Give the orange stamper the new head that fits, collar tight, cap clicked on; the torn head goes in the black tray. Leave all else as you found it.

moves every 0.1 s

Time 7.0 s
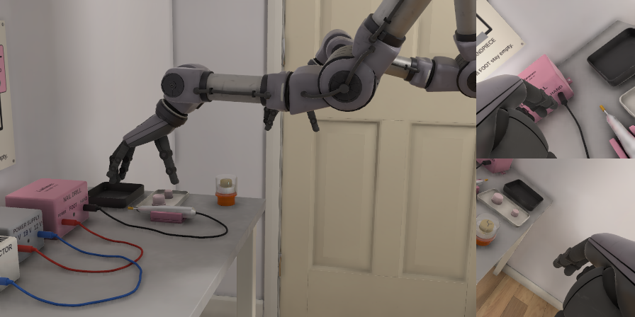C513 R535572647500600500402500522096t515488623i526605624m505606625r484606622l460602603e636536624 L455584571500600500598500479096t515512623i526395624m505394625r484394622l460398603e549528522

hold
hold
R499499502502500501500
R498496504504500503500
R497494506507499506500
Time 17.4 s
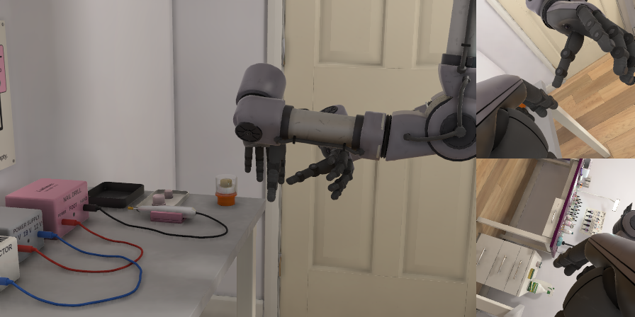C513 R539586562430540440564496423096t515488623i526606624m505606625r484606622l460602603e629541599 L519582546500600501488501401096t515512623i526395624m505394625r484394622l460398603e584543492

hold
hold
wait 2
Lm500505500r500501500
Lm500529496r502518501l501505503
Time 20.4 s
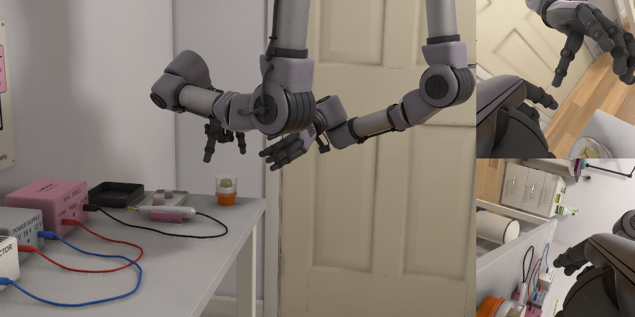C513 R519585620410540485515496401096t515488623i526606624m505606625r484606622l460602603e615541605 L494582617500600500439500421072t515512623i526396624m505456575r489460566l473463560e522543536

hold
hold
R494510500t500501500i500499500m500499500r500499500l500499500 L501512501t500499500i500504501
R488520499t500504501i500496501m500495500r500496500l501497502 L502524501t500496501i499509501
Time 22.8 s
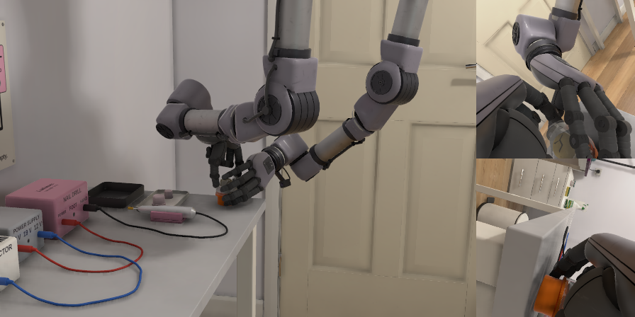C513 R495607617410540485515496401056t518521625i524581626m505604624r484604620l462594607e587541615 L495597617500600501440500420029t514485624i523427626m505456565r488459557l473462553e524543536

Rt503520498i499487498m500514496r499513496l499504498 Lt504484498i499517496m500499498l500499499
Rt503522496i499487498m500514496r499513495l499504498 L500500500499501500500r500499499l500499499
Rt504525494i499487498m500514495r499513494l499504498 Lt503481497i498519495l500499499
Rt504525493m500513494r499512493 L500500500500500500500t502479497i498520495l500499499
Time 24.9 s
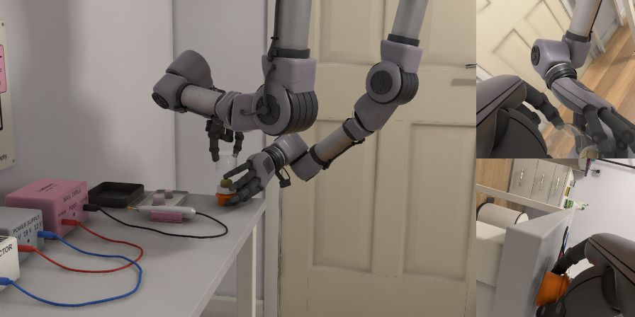C513 R495607617410540485515496401063t519534626i524584626m505640611r481638604l460602603e587541615 L495582617500600500439500421030t515486624i523428625m505455563r488457556l472460551e523543536

Li498520494
L499500498
L494500489500501500500
L487500477
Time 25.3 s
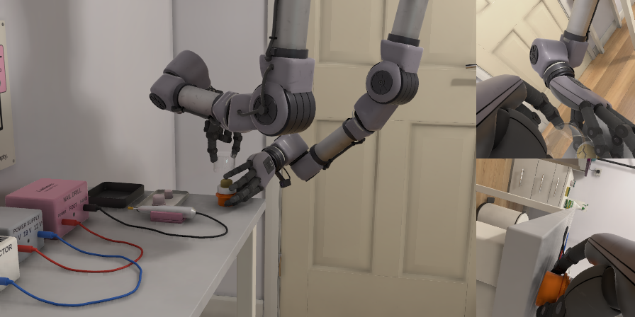C513 R495607617410540485515496401063t519534626i524585626m505640611r481638604l460602603e587541615 L493582614500600500438500421030t514486624i523428625m505455563r488457556l472460551e522543535

L481501465500502500500
L479501458500502500500
Rm500504498r500505496l499504497 L481501453500503500500
L486500452500503500500
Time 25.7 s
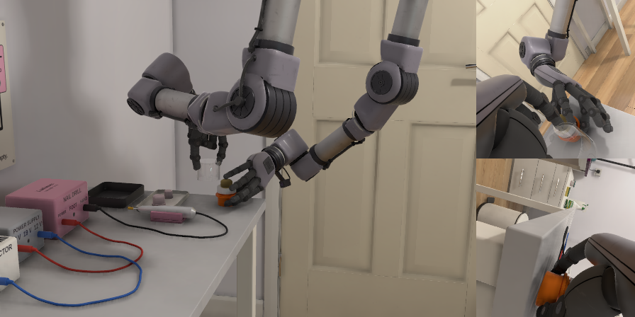C513 R495607617410540485515496401064t519534626i524585626m505641611r481639603l460602603e588541615 L485582598500600501436500423030t514486624i523428625m505455563r488457556l472460551e512540517

Rm500504498r500504496 L491500451499503500500
Rm500504498r500503497 L494502450
Rm500504497l499504497 L496507457500502500500
Rm500504497 L497513464500502500500
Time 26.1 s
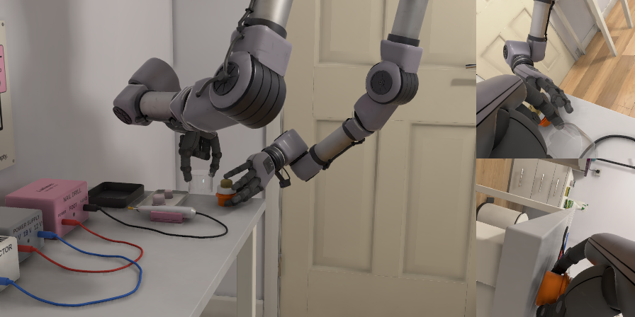C513 R495607617410540484515496401067t519534626i524585626m505647607r480645597l460604602e587541615 L482584576500600500433500426030t514486624i523428625m505455563r488457556l472460551e506530496

L498519476
L499523486
L500524495
L501525499500501500500
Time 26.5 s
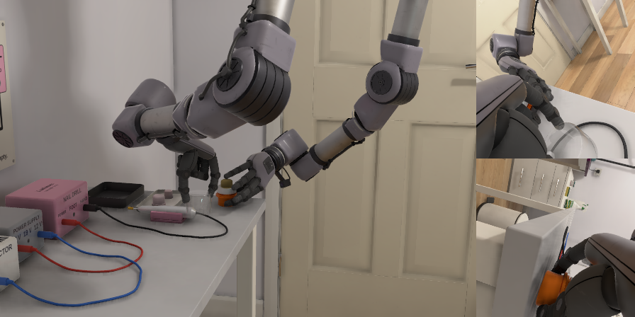C513 R495607617410540485515496401067t519535626i524585626m505649605r480645597l460604602e587541615 L482593570500600500433500426030t514486624i523428625m505455563r488457556l472460551e508529492

L500525500
L500523501
L500518500
L501512500
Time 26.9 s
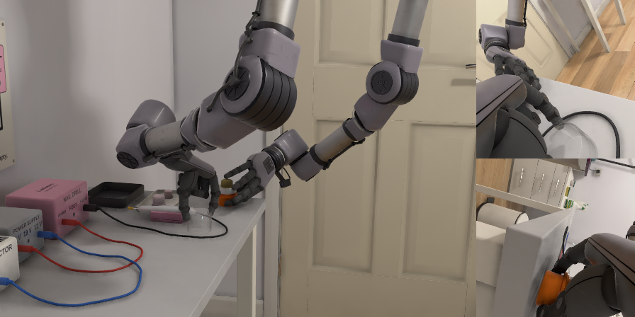C513 R495607617410540485515496401067t519535626i524585626m505649605r480645597l460604602e587541615 L482602570500600500432500426030t514486624i523428625m505455563r488457556l472460551e510532497

L500506500
Lt505476496
Lt505474495i498522494
Lt505473495i498523494
Rm500503497l499504497 Li498523493
Lt504474495
Rm500503497
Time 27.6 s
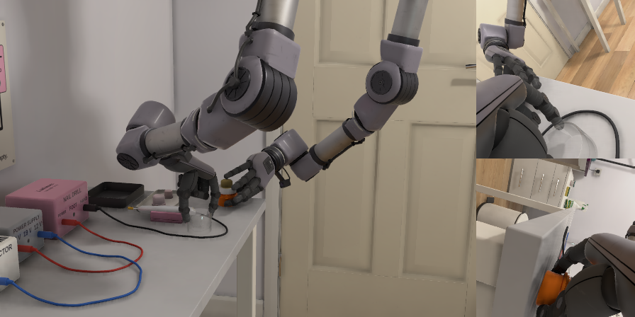C513 R495607617410540485515496401069t519535626i524585626m505652603r480645597l460605601e587541615 L482602570500600500432500427030t515486624i523428625m505455563r488457556l472460551e510532497

Rl499504497
hold
Rl499504497
Rl499504497
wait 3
Rl499504497
Lt504475495i498522494
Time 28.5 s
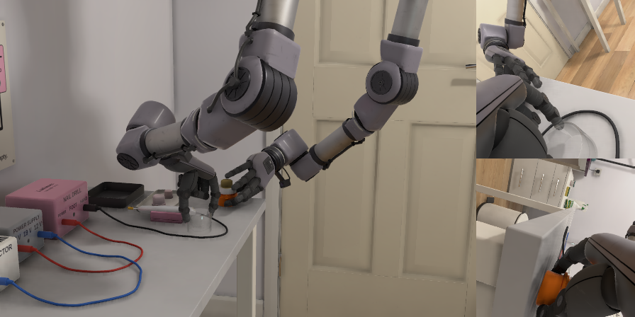C513 R495607617410540485515496401069t519535626i524585626m505653602r480645597l459609599e587541615 L482602570500600500432500427030t515487624i523428625m505455563r488457556l472460551e510532497

Rl499504497
Rl499504497
Rl499504497
Rl499504497
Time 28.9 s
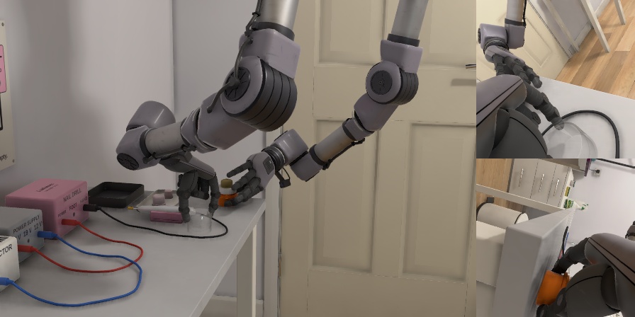C513 R495607617410540485515496401069t519535626i524585626m505653602r480645597l458614594e587541615 L482602570500600500432500427030t515486624i523428625m505455563r488457556l472460551e510532497

Rl499503497
hold
hold
L500500500
hold
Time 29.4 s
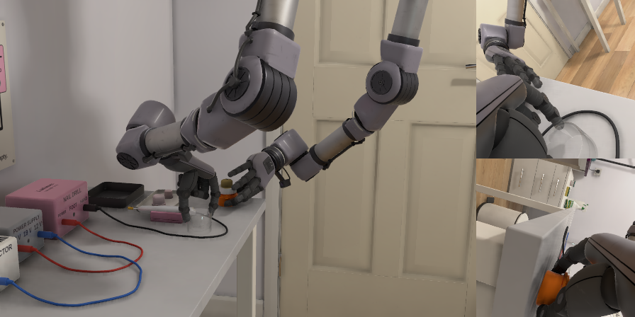C513 R495607617410540485515496401069t519535626i524585626m505653602r480645597l457616592e587541615 L482602570500600500432500427030t515486624i523428625m505455563r488457556l472460551e510532497

hold
hold
L500500500
hold
hold
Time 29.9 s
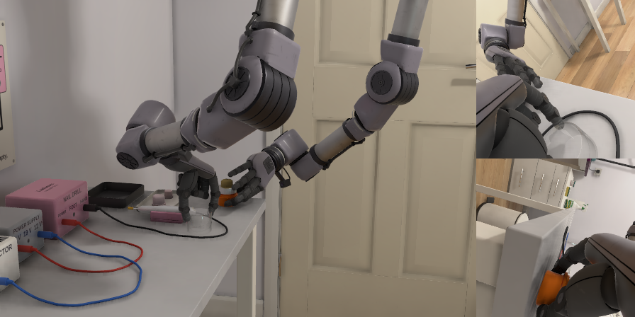C513 R495607617410540485515496401069t520535626i524585626m505653602r480645597l457616592e587541615 L482602570500600500432500427030t515486624i523428626m505455563r488457556l472460551e510532497

hold
L500500500
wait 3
L500503500500499500500t503481497i498518495
L501505499500498500500t501493500i499507499
Lt500501500i500499500
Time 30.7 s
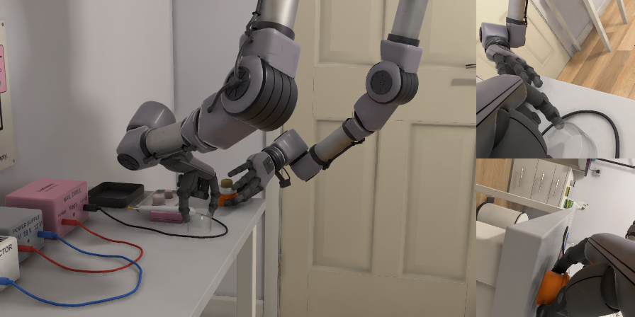C513 R495607617410540485515496401069t520535626i524585626m505653602r480645597l457616592e587541615 L482602570500600501433500425032t515487624i523428625m505455563r488457556l472460551e511532497

hold
R501501500501500499500 Li500499500
R501503500501500498500 L500499500t501500500i500499500
R500503500500500498500 L500488500t500502500i500498500
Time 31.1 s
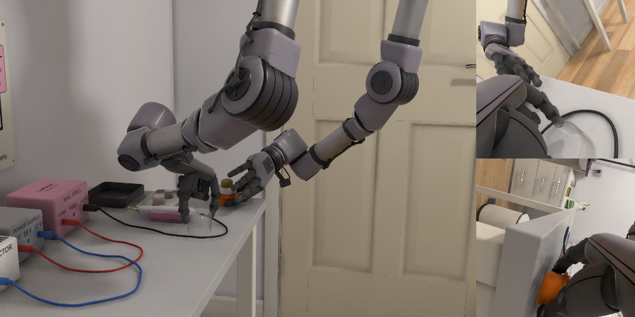C513 R495607617410541485515496401069t519535625i524585626m505653602r480645597l457616592e588541615 L482602570500600500434500425034t515489624i523425626m505455563r488457556l472460551e511532497

L500477501t501504500i501493500m500501503r500501502l500501502
L501470506499500499500t500503500m500501507r500501505l501502505
L501471513t500500501i500496500m500502507r500501506l501502506
L501478530498500497500t500497500m500500506r500501506l500501505
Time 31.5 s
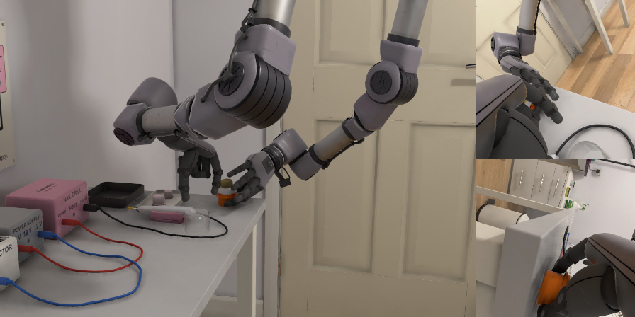C513 R495607617410542485515496401069t519535625i524585626m505653602r480645597l457616592e587541615 L482591574501600499433500425039t515491625i524419626m505457570r488459561l473462556e508530495

L503488545496500495500t500497500m500500504r500501505l500500504
L505495555495500495500m500500503
L508498556495501495500m500500502r500500502
L513499553496501495500r500500501
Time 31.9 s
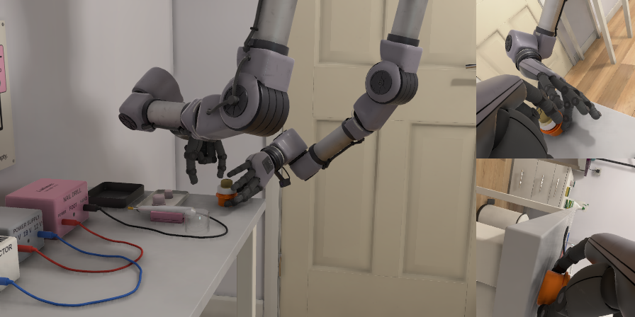C513 R495607617410542485515496401069t519536625i524586626m505653602r480645597l457616592e587541615 L485589597508599492433500426036t515489624i524419626m505457574r489460565l473462559e509539519

L519500550496501495500
L522503544496501495500
L521507538496500496500
L513515522
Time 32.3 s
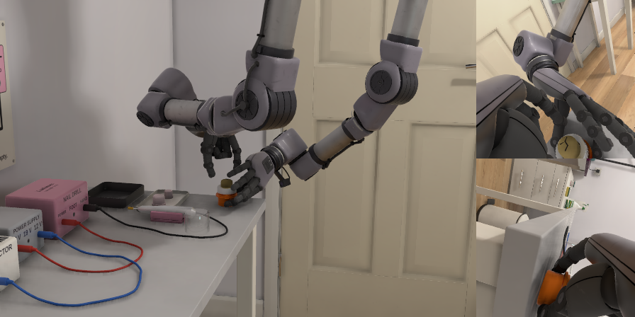C513 R495607617410542485515496401069t519536625i524586626m505653602r480645597l457616592e587541615 L493590613514598487432500426036t515489624i524419626m505456574r489460566l473462559e514542541

L507523510499500499500
L502524501
L500521500501503500500
L501512500501516500500
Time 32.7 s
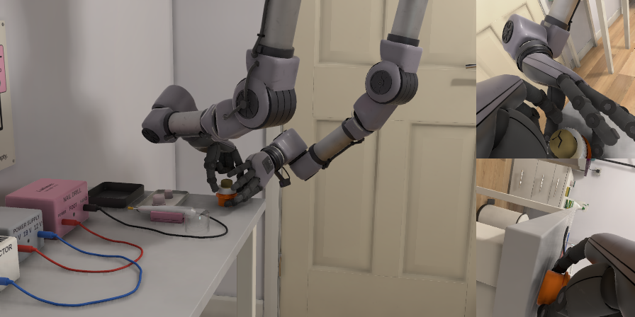C513 R495607617410542485515496401069t519536625i524586626m505653602r480645597l457616592e587541615 L495600615515598485429500430036t515489624i524419626m505456574r489460566l473462559e514541545

L502504501501530500500
L502500502500534500500
L502499501500529500500
L501499500500517500500
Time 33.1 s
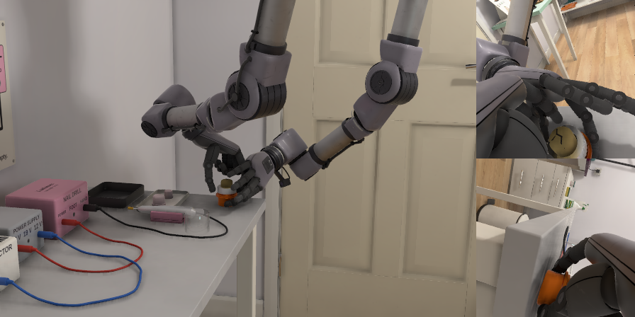C513 R495607617410542485515496401069t519536625i524586626m505653602r480645597l457616592e587541615 L495601616507598481406501466036t515489624i524419626m505456574r489460566l473462559e510539556

hold
hold
hold
L501500499500499500500t500499500i500502500
L501500498500498500500t500496500i500505500
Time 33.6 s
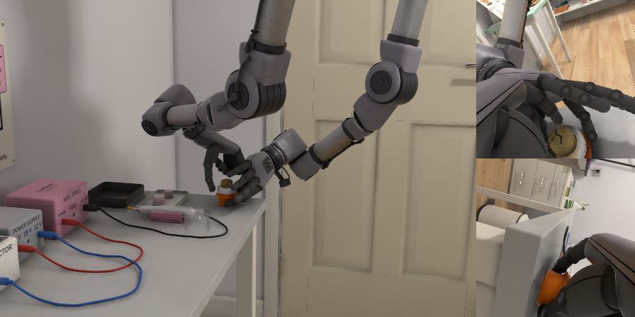C513 R495607617410542485515496401069t519536625i524586626m505653602r480645597l457616592e587541615 L495600615507598481405500468035t515488624i523420626m505456574r489460566l473462559e510539557

Lt500492500i499508500
Lt500490500i499510500
Lt500490500i500505500
Lt500501500i500501500
Lt501490498i499512497m500500499r500500499l500500499
L501501500t502478495i498523493m500500497r500500497l500500497
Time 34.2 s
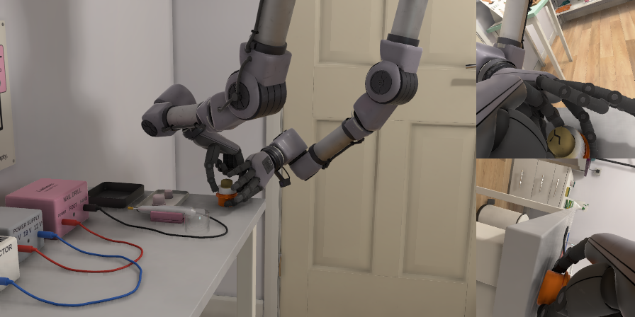C513 R495607617410542485515496401069t519536625i524586626m505653602r480645597l457616592e587541616 L495600615507598481406500467026t515483625i523428626m505456574r489460566l473462559e510539556

L500502500500498500500t503468491i498530489
L500503500500495500500m500500497r500500497l500500498
L500504500500491500500t503468490i497530488m500500497r500500497l500500498
L500504500500488500500t505469491m500500497l500500498
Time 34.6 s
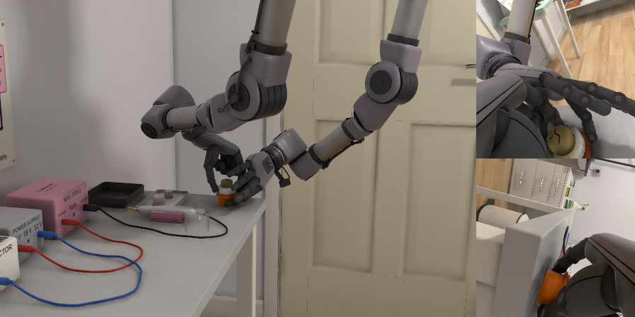C513 R495607617410542485515496401069t519536625i524586626m505653602r480645597l457616592e587541616 L495601615509598481409500458022t512480624i523429625m505456569r489460561l473462555e511539555

L500504499500484500500m500500497r500500497l500500498
L500503498500480500500
L500502498500477500500t509470491i498530488m500500497r500499497l500499498
L500502498500474500500
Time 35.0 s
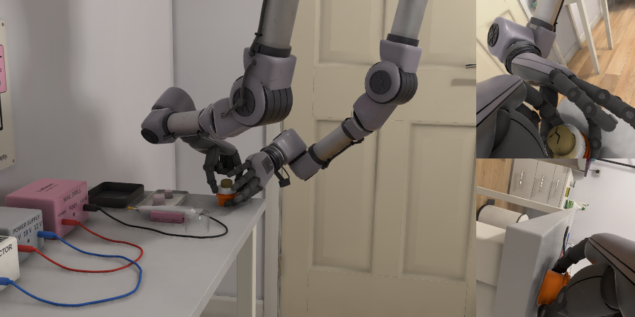C513 R495607617410542484515496401069t519536625i524586626m505653602r480645597l457616592e587541616 L495601615513598484426500433021t509479624i523430625m505456566r488459558l473461553e513541548

L500502497500470499500t511470491i497531488m500500497r500499498l500499498
L500501497500466499500
L500500497500461500500
R501502499 L501499496500457500500t510469491m500499499r500499499l500499499
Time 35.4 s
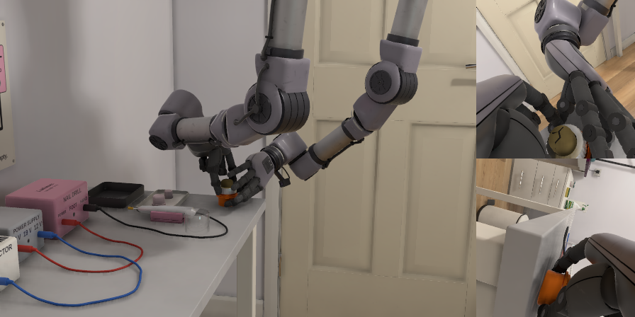C513 R495607617410542484515496401069t519536625i524586626m505653602r480645597l457616592e587541616 L494601615519598493469499405022t512480624i523430625m505456563r488458556l472461551e519543536

R501502499 L502498496501458500500
L502499497501466500500
L502499499501479500500
Lt509469491i498529489
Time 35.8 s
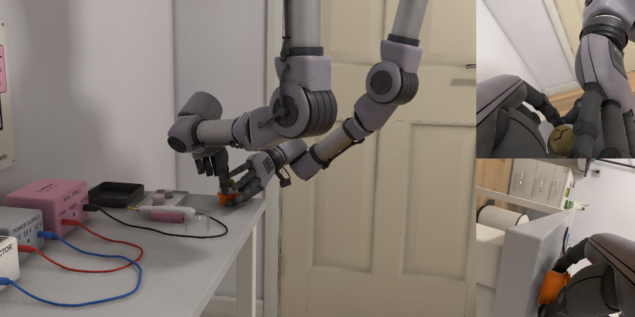C513 R495607617410542484515496401068t518536625i524586626m505653602r480645597l457616592e587541615 L494601614520598502509500400023t513480624i523430625m505455563r488457555l472460551e530542526

hold
hold
L500500500
hold
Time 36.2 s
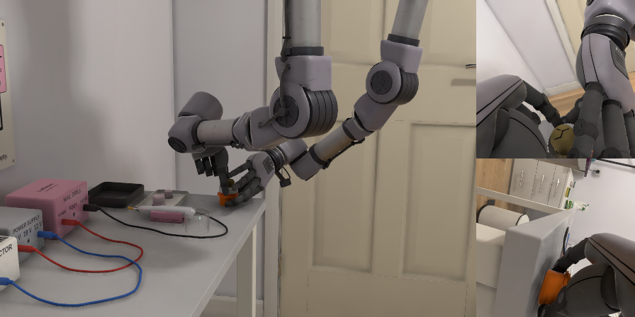C513 R495607617410542484515496401068t519536625i524586626m505653602r480645597l457616592e588541615 L494601614520598502509500400023t515481624i523430625m505455563r488457555l472460551e530542526

L501500500
hold
L500500500
hold
hold
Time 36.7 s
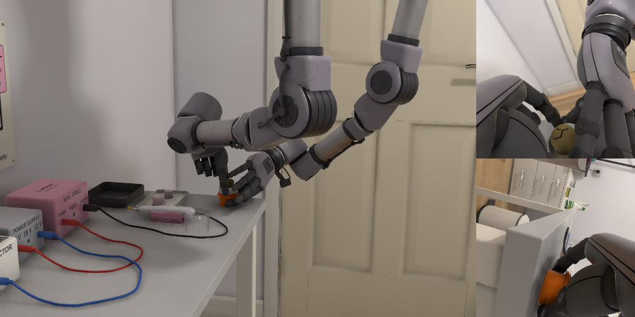C513 R495607617410542484515496401068t519536625i524586626m505653602r480645597l457616592e587541615 L494601614520598502509500400023t516481624i523430625m505455563r488457555l472460551e530542525

hold
Lt505471492i498528490
L502499500500501500500t502485497i499514496
L503499500t501500500i500501500
L502499500500501499500t500501500i500499500
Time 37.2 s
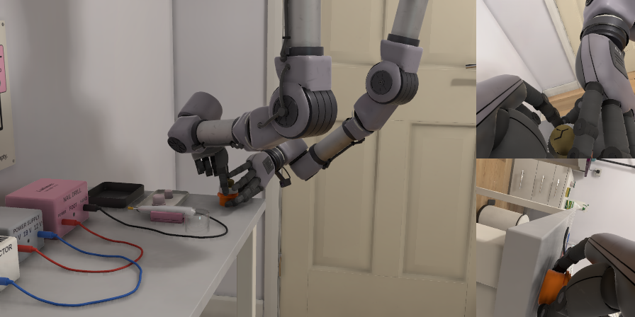C513 R495607617410542484515496401068t519536625i524586626m505653602r480645597l457616592e587541615 L494601614520598502508500400025t515482625i523429625m505455563r488457555l472460551e530542526

Lt501500500
Lt501500500
R500500499500500501500 Lt501501500i500499500
Lt501505500i500495500m500500501r500500501l500500501
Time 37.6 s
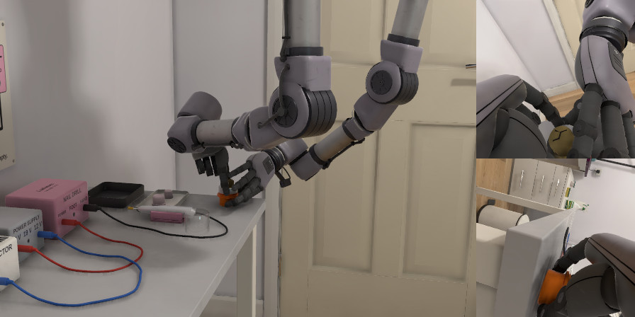C513 R495607617410541484515496401068t520536625i524586626m505653602r480645597l457616592e587541615 L494601614521598502508500400028t516484625i523427625m505455563r488457555l472460551e530542526

L501500500500503500500i500493500m500501505r500501505l500501504
L501500501500517500500t499502500i500496500m500502507l500501504
L500500502500533500500t499499500m500501507r500501505l500501505
L500500503500547500500t499498500m500500506r500501505l500501504
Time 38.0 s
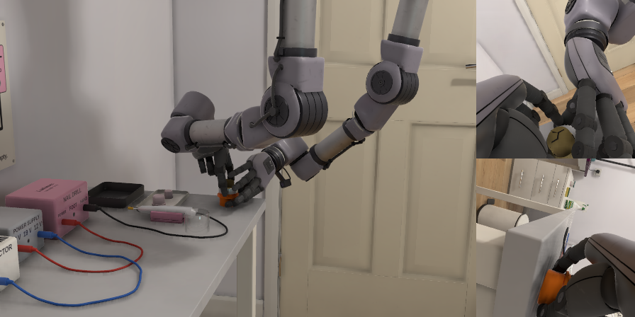C513 R495607617410541484515496401068t520536625i524586626m505653602r480645597l457616592e587541615 L495601614520598496483500401033t515487625i523422626m505457570r488459561l473461555e524543530

L501500503500556500500r500501505l500501504
R500500501 L502499504500559500500l500501502
L503499503500559500500t500499500m500500501l500501501
L504499502499553499500
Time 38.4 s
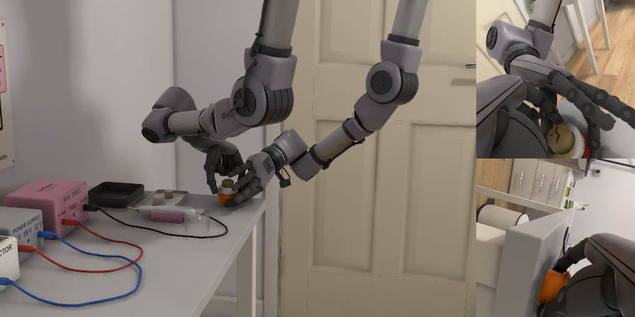C513 R495607617410541485515496401068t520536625i524586626m505653602r480645597l457616592e587541615 L495601615510598483415500447032t515486625i523422626m505457573r489460566l473462559e512540550

L503499501499543499500
L501499500499526500500
hold
hold
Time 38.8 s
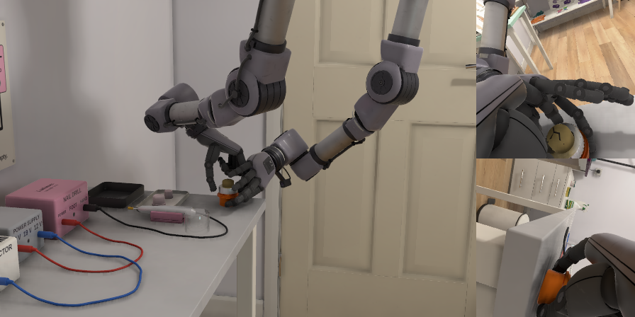C513 R495607617410541485515496401068t520536625i524586626m505653602r480645597l457616592e588541615 L496601615503598480401500485031t515485625i523422626m505457574r489460566l473463559e510538560

R499500500500500500500
Lt500498500i500502500
L502500500500499500500t500495500i500505500
hold
L502500499501499500500t500495500i500505500
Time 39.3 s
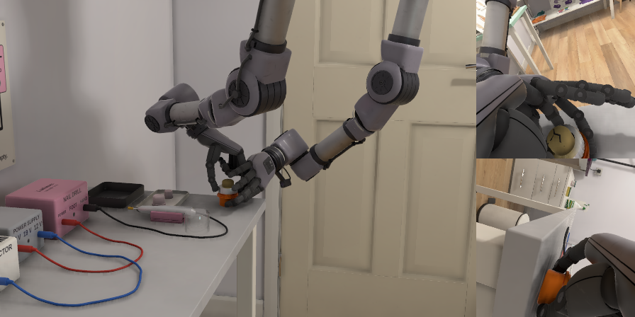C513 R495607617410541485515496401068t520536625i524586626m505653602r480645597l457616592e588541615 L496601615503598479401500484026t515482625i523426626m505457574r489460566l473463559e511538560

Lt500498500i500503500
L500500500500498500500t500491498i499508498m500500499r500500499l500500499
L500500500500494500500t501484497i499514497m500500497r500500497l500500497
L499500500500484500500t502482496i499516496
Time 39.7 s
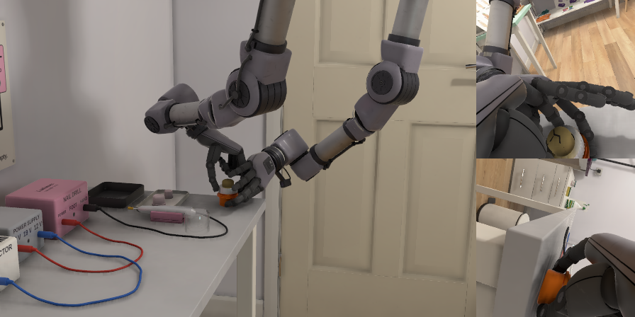C513 R495607617410541485515496401068t520536625i524586626m505653602r480645597l457616592e588541615 L496601615505598480402500479024t514481624i523428626m505457572r489459564l473463558e511538559

L498500499500473500500t502488498i499510498m500500497r500500497l500500498
L497500498500459501500t503490498i499508498m500500497r500500497l500500498
L497500498500447501500t504489498i499510497m500500497l500500498
L498500497501442500500t504487498i499513497m500500497r500500497l500500498
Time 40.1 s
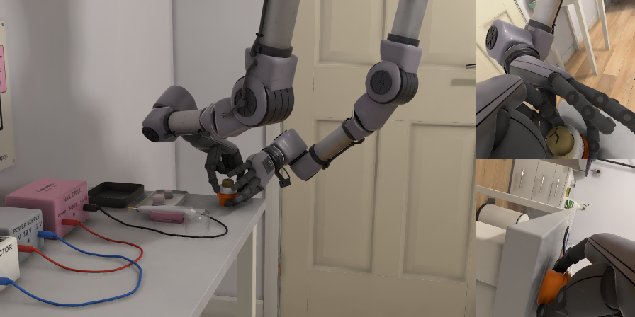C513 R495607617410541485515496401068t520536625i524586626m505653602r480645597l457616592e587541615 L495600615512598483422499438024t514480624i523428626m505457569r489459561l473463555e515542545

L498500497501442500500t504485497i499514496m500500497l500499498
L499500497501442500500t503483497i499515496m500500497r500499497l500499498
L500500496501444500500m500500497l500499498
L500500497501451500500m500499498r500499498
